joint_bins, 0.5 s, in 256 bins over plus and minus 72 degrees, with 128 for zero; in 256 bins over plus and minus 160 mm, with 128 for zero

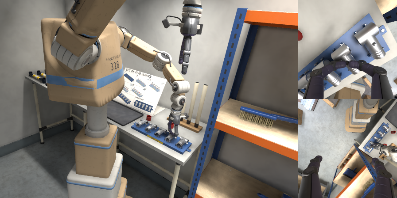R joints 149 12 -120 87 -84 57 61, 364 -189 541, 0 0 -100, 0 100 0, 126, tips 0 -74 146, 0 74 147. L joints 71 2 -113 53 -60 -2 -103, 411 136 48, 0 0 -100, 37 -93 0, 5, tips 0 11 129, 0 -10 130. Torso joints 699. Base. Camera 288 -831 670, -4 92 -39, 99 8 10

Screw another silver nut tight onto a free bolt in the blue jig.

128 128 128 128 128 128 128 255 128 128 128 128 128 128 138 124 101 137 146 143 54 0 128 128 128 128 128 128 128 128 128 128
